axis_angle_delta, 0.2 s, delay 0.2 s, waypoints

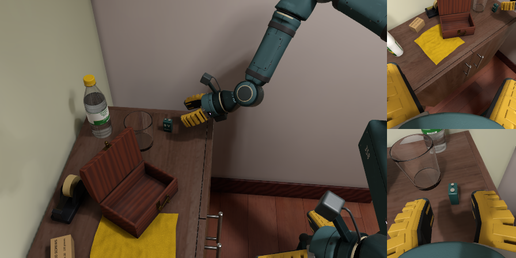R 641 -293 871, 88 -4 -47, -4 -100 1, 47. L 424 229 1120, 65 -46 -60, -66 -74 -15, 87. Camera 527 502 1628, 8 -69 -72, -99 -12 0

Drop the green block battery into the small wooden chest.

right position: 1.1 -0.1 -2.2; rotation: -0.01 -0.95 -0.31 5.5; gripper: 4.6
left position: 0.0 0.0 0.0; gripper: 8.7
